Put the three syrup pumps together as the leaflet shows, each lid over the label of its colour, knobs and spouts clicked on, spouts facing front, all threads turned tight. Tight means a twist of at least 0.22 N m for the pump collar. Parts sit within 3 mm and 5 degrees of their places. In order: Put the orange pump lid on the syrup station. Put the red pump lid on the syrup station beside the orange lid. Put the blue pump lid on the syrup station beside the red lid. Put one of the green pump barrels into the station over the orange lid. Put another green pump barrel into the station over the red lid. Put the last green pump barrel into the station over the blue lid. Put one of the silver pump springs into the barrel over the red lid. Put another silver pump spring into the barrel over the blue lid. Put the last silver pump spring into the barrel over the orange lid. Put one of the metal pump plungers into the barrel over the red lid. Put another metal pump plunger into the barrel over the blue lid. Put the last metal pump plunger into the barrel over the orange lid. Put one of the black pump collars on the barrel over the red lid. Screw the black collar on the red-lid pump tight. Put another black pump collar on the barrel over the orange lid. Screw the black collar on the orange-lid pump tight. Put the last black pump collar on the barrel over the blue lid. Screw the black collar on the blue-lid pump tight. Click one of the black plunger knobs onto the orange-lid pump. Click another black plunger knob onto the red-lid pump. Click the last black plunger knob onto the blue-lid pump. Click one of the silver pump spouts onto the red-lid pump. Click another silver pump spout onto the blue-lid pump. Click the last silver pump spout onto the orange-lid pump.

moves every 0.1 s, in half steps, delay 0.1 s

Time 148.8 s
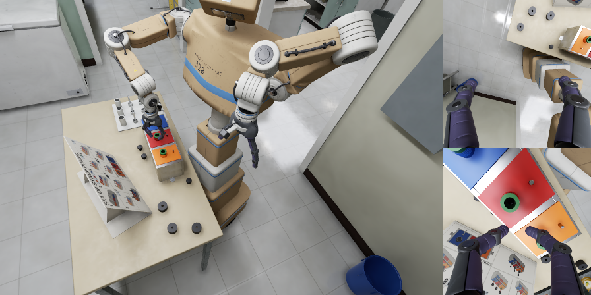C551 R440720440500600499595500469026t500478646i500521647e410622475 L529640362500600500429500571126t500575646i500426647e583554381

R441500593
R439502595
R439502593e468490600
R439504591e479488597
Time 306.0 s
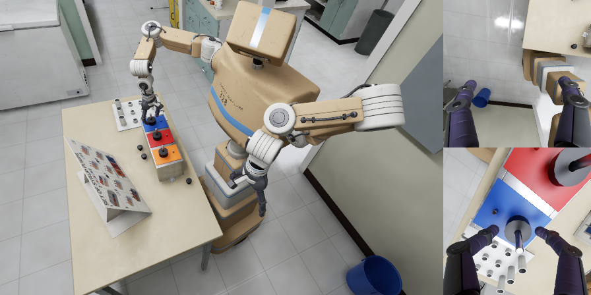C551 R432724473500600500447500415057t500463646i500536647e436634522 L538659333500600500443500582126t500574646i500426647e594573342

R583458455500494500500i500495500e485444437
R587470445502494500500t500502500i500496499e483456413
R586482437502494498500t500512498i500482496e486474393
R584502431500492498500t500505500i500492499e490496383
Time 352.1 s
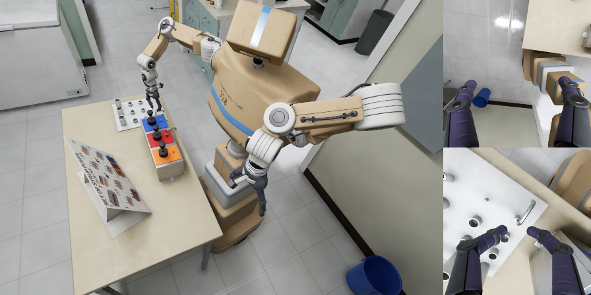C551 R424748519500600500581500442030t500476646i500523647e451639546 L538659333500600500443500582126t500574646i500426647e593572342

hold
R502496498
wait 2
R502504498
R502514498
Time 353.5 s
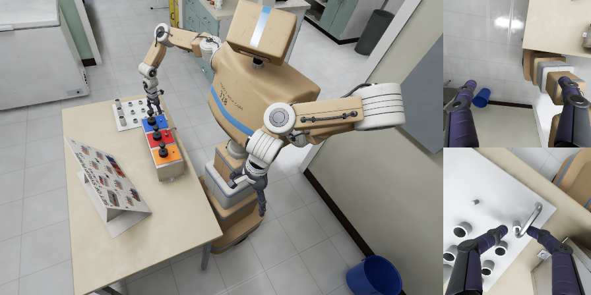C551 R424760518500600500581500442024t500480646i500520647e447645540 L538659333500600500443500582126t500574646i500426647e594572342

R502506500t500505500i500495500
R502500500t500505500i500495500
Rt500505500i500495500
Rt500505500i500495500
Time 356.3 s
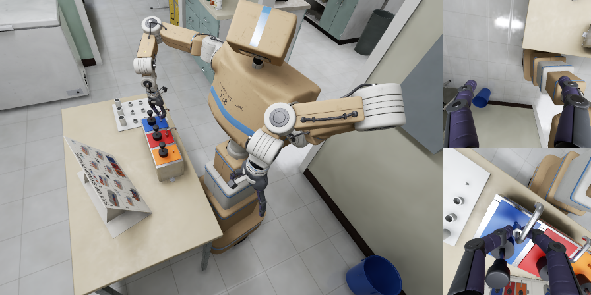C551 R441724480511599505581494442009t500487645i500513646e437631523 L538659333500600500443500582126t500574646i500426647e594572342

hold
R502498502
hold
R502498502
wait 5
R504500500500504502500
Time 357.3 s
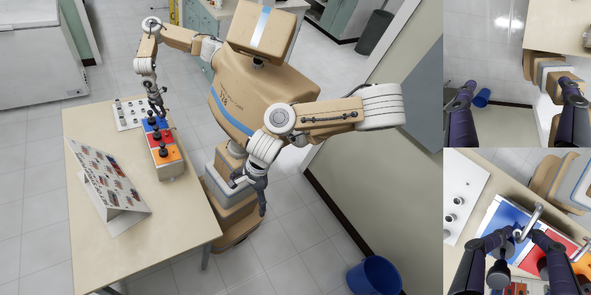C551 R441724480511599505581494442009t500487645i500513646e437631523 L538659333500600500443500582126t500574646i500426647e594572342

R504504500500508504500
R504508500500508506500
R504510500498508504500
R502510500498506502500
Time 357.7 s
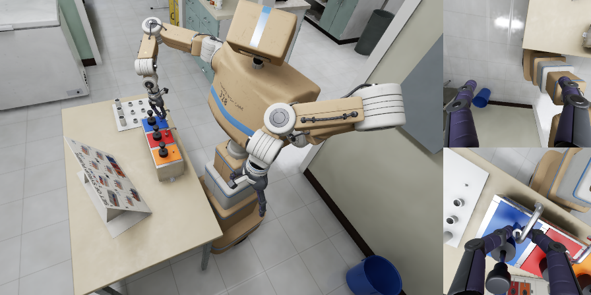C551 R441726480509600504578496438009t500487645i500513646e437632524 L538659333500600500443500582126t500574646i500426647e594572342

R502508500
R502506500
R502506500
hold
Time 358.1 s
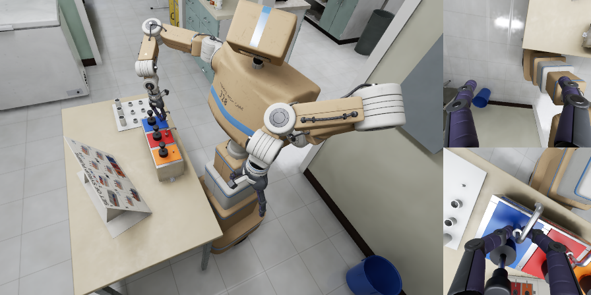C551 R441728480508600503577495437009t500487645i500513646e437633524 L538659333500600500443500582126t500574646i500426647e594572342

hold
hold
R502500500t500527485i500462475
R502504500t500538472i500449455
R502504500t500540470i500447451
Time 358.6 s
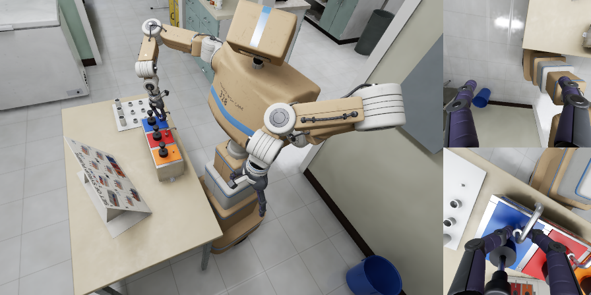C551 R441729480508600503577496437007t500488645i500513646e437634524 L538659333500600500443500582126t500574646i500426647e594572342

R502502500i500447450
hold
Rt500538472
R504498500
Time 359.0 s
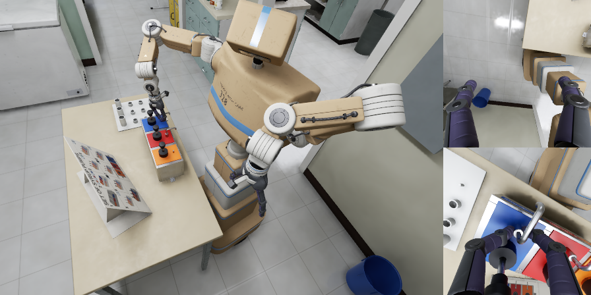C551 R441730480508600503577496436007t500489644i500513646e437634523 L538659333500600500443500582126t500574646i500426647e594572342

hold
hold
R502502500498502496500
R500508502496504494500
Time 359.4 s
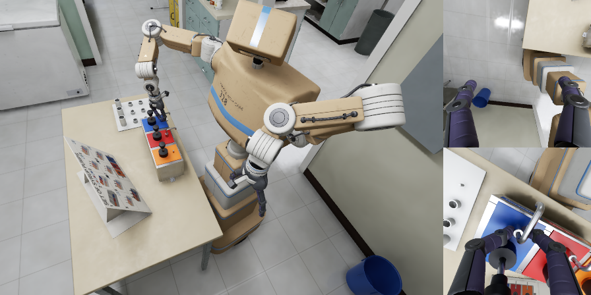C551 R441730480509600503577495436007t500489644i500513646e437634524 L538659333500600500443500582126t500574646i500426647e594572342

R500512502
R502512502
R502516500500500498500
R502518500
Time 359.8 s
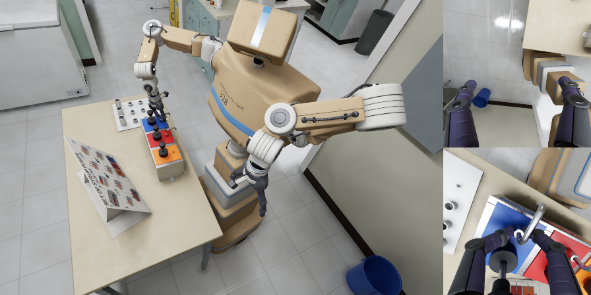C551 R441731480511599501576492435007t500490644i500513646e437635524 L538659333500600500443500582126t500574646i500426647e594572342

R502518500
hold
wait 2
R504504500
R504494500t500530481i500455467
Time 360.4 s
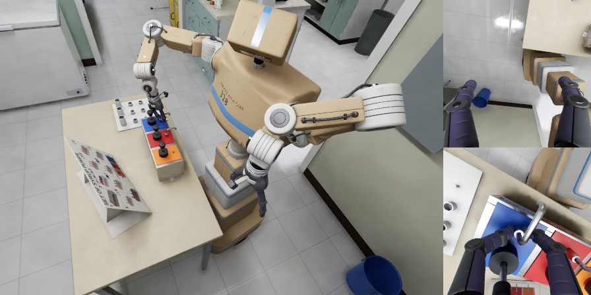C551 R441732480512599501576492435006t500490644i500513645e437635524 L538659333500600500443500582126t500574646i500426647e593572342

R504494500t500511495i500481492
R504494500t500499500i500501500
Rt500497500i500502500
Rt500496500i500504500
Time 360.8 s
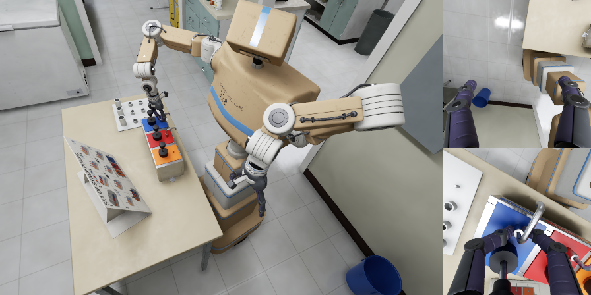C551 R441731480512599501576492435009t500488644i500514646e437635524 L538659333500600500443500582126t500574646i500426647e594572342

Rt500493500i500507499
Rt500491501i500506500
Rt500494501
hold
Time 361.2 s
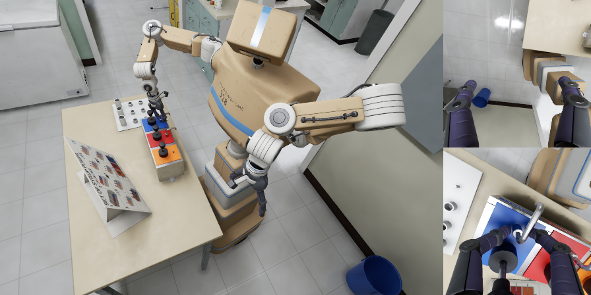C551 R441731480512599501576492435025t500479645i500521646e437635524 L538659333500600500443500582126t500574646i500426647e594572342

R502494500t500500501
R502482500
R502466502
R500442506500498502500
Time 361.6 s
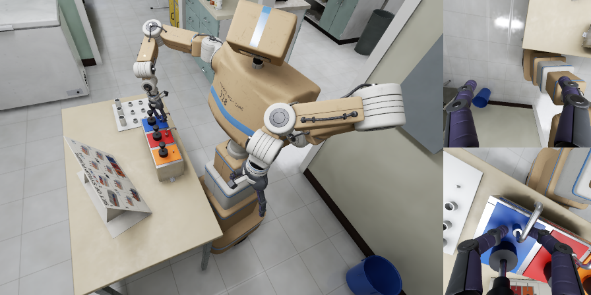C551 R441730480512599501576492435027t500478646i500521646e437634525 L538659333500600500443500582126t500574646i500426647e594572342

R497426514t500498500i500501500e511460521
R488434533500498502500e520466533
R479460555502498502500e525480547
R470494576502498502500i500501500e531502552
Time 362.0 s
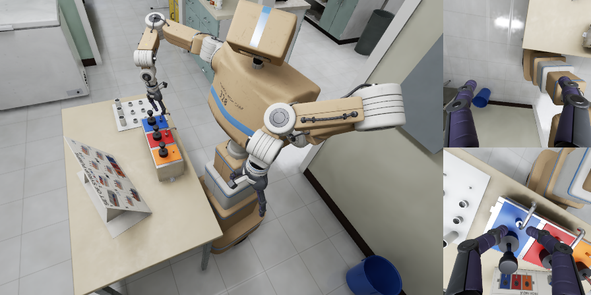C551 R439717483511599501577493436028t500477646i500522646e440628530 L538659333500600500443500582126t500574646i500426647e594573342

R463518586500498504500
R461534594500498504500
R463538592500496506500
R463540594502496506500
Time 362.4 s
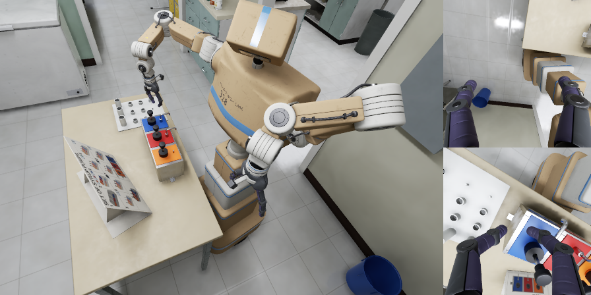C551 R431720502509600501578494438030t500476646i500523646e450632545 L538659333500600500443500582126t500574646i500426647e594572342

R463538592502496506500
R463538590502498506500
R461538592500498508500
R461538590500496508500
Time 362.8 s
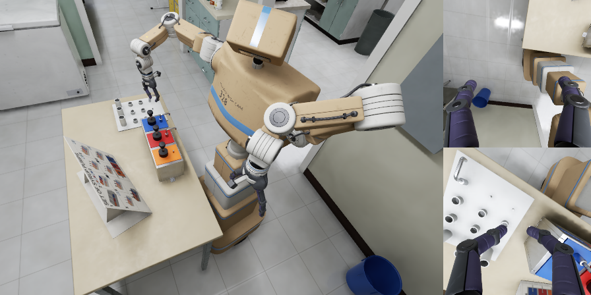C551 R422729521505600501579496439030t500476646i500523646e456635551 L538659333500600500443500582126t500574646i500426647e594572342

R463538592
R461538592502498506500
R461536586502498506500
R465538580500496506500
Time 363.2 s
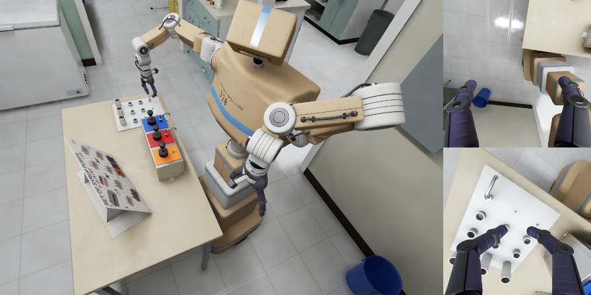C551 R414737539503600500581498441030t500476646i500523646e456636551 L538659333500600500443500582126t500574646i500426647e594572342

R468540572
R477534551
R488524527502500504500
R497512512e496518496
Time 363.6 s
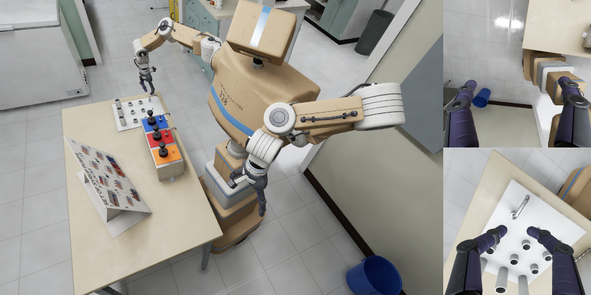C551 R407746554501600500582499442030t500476646i500523646e450641545 L538659333500600500443500582126t500574646i500426647e594572342

hold
hold
hold
hold
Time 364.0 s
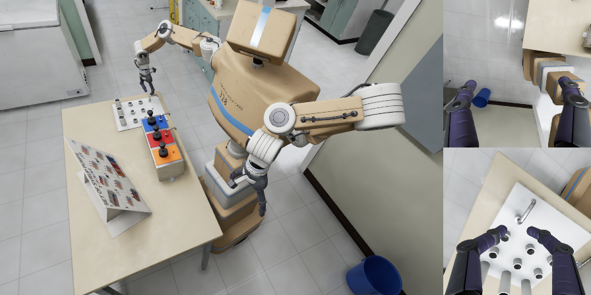C551 R407747555500600500582500442030t500476646i500523646e450642545 L538659333500600500443500582126t500574646i500426647e594572342

R502498498
R502502498
R504508498
R504518498
R504524498
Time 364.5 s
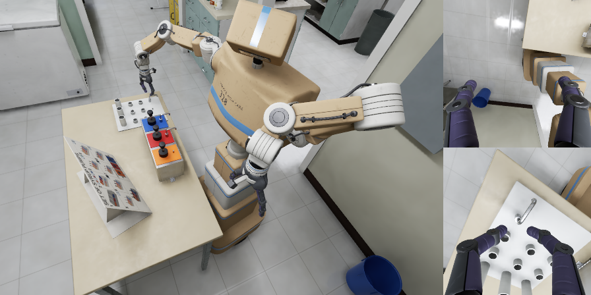C551 R407748555500600500581500442030t500476646i500523646e450642544 L538659333500600500443500582126t500574646i500426647e594572342

R502528498
R502530498500502500500
R504530498
R504530498
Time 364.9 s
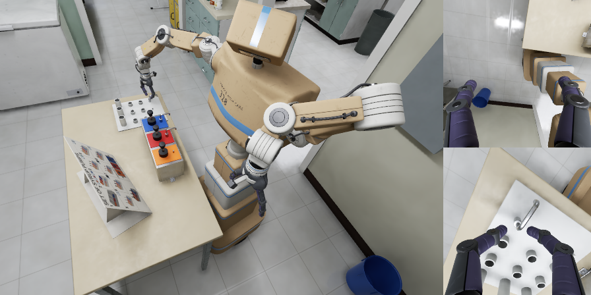C551 R407756555500600500581500441030t500476646i500523646e448648540 L538659333500600500443500582126t500574646i500426647e594572342

R502526498t500505500i500495500
R502520498
R502510498t500505500
R502502500t500505500i500495500
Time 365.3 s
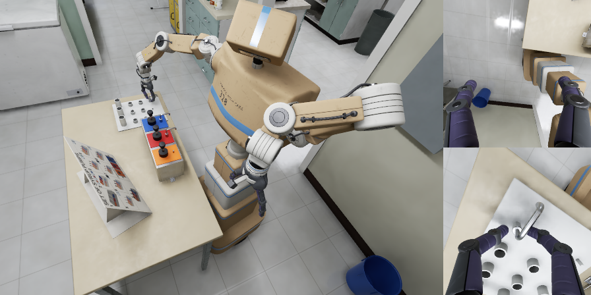C551 R407762554500600500581500441022t500480646i500519646e447653538 L538659333500600500443500582126t500574646i500426647e594572342

Rt500505500i500495500
Rt500505500
Rt500505500i500495500
Rt500501500i500495500
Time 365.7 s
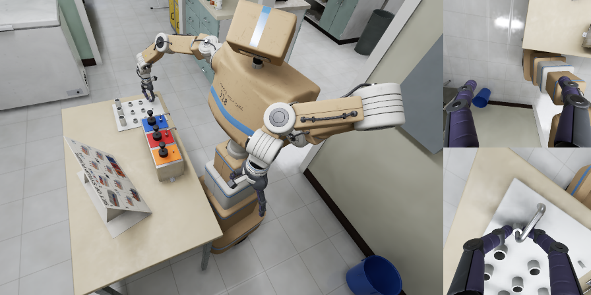C551 R407762554500600500581500441013t500485646i500515647e447653537 L538659333500600500443500582126t500574646i500426647e594572342

Rt500503498i500496498
Rt500506497i500491496
Rt500510496i500488494
R502488498t500513494i500481491
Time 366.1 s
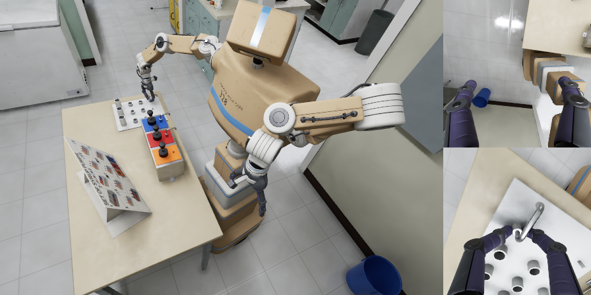C551 R407762555500600500581500441011t500486646i500514646e447653538 L538659333500600500443500582126t500574646i500426647e594572342

R502470498t500516493i500477489
R507450490t500516492
R513434477t500516493i500476489
R523428455500500498500
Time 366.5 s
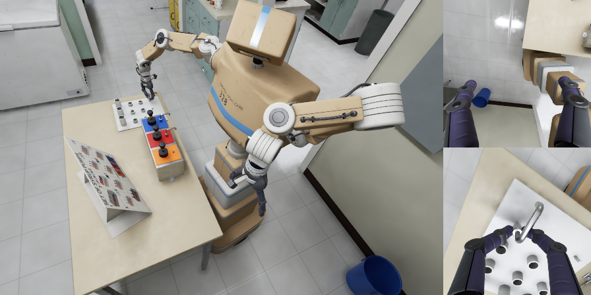C551 R407757554500600500581500441009t500487645i500513646e448648541 L538659333500600500443500582126t500574646i500426647e594572342

R534432430
R543440410
R545444404500500496500
R545444404
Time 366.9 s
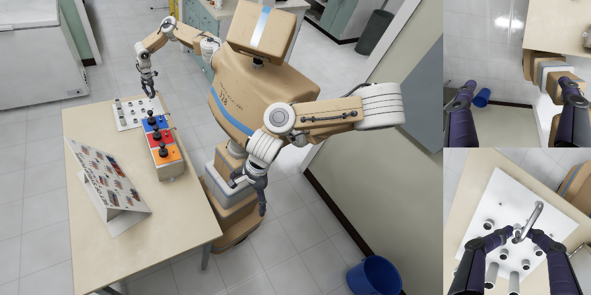C551 R413744541500600501581500441009t500487645i500513646e455638550 L538659333500600500443500582126t500574646i500426647e594572342

R543444406500500496500
R545444404500500496500
R546446402500500494500
R544446402
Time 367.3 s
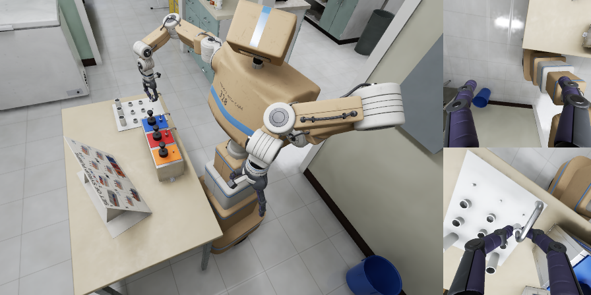C551 R422732521501600501581500442009t500487645i500513646e456636551 L538659333500600500443500582126t500574646i500426647e593572342

R546446402500500494500e460488462
R545446404e455482451 Le496498496
R546446402500500494500e451472441 Le498502496
R548448402e448462429 Le498506498
